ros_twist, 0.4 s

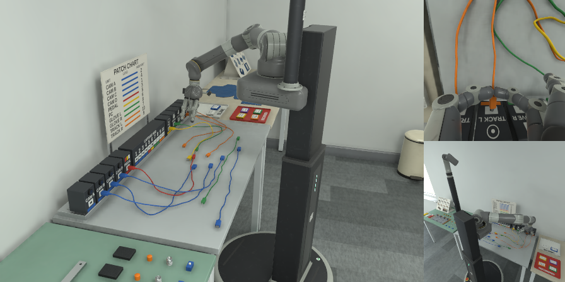R 639 -281 55, 0 11 -99, -27 96 11, 0, tips 0 -14 157, 30 106 170, 0 8 160, -30 106 170. Base. Camera -506 1522 820, 45 -80 -40, -87 -50 1

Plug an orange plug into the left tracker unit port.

twist: {linear: {x: 0.016, y: 0.001, z: -0.019}, angular: {x: -0.05, y: 0.08, z: 0.04}}
gripper: {position: 0.000}
thumb: {thumb_x: 0.000, thumb_y: 0.000, thumb_z: 0.000}
index: {index_x: 0.000, index_y: 0.003, index_z: -0.003}
middle: {middle_x: 0.000, middle_y: 0.000, middle_z: 0.000}
ring: {ring_x: 0.000, ring_y: 0.000, ring_z: 0.000}
cmd_vel: {linear: {x: 0.000, y: 0.000}, angular: {z: 0.000}}
